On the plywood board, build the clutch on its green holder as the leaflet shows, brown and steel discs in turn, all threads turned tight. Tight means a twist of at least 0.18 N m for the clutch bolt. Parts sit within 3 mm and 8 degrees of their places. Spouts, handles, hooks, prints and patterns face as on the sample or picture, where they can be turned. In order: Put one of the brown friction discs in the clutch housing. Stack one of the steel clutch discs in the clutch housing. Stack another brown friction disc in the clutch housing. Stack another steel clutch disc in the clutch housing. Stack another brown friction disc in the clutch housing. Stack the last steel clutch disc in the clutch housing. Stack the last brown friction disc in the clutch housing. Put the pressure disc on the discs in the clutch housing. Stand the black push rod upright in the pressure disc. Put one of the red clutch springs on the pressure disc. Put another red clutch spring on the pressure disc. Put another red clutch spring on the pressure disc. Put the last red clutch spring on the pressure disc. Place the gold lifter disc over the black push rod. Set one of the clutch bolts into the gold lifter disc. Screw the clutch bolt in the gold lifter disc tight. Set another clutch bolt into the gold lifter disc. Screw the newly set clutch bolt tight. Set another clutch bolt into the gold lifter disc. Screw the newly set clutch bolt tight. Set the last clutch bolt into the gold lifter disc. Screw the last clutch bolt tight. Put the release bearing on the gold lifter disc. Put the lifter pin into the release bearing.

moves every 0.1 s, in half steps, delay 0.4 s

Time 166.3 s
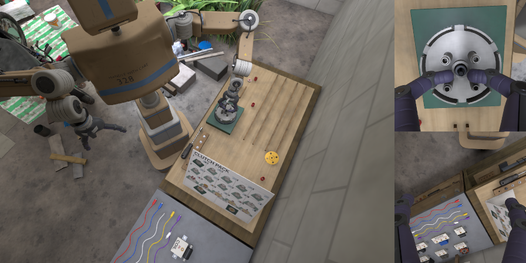C568 R403673312500600500588500547126t500426646i500574647e350603326 L533757386487597480414499552016t500517630i500484631e550660446

L572502528505534490500
L572520530505538490500
L566528526507538488500e503502476
L562532527507538488500e502502470
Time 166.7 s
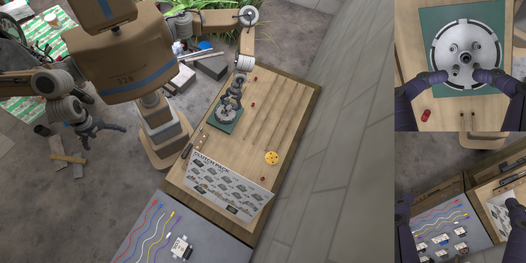C568 R403673312500600500588500547126t500426646i500574647e350603326 L538751388488597481418501557030t500524630i500477631e550658450

L559532525507538488500e502502466
L559534525507538490500
L564534526509538487500
L566536528509536489500
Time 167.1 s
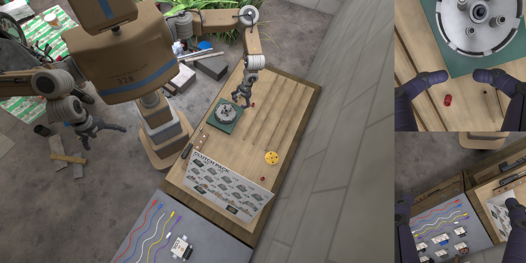C568 R403673312500600500588500547126t500426646i500574647e350603326 L552754394489599486433503574031t500524630i500477631e550658449

L564534526507530490500
L549526519506522492500
L533518516506514494500
L515506509
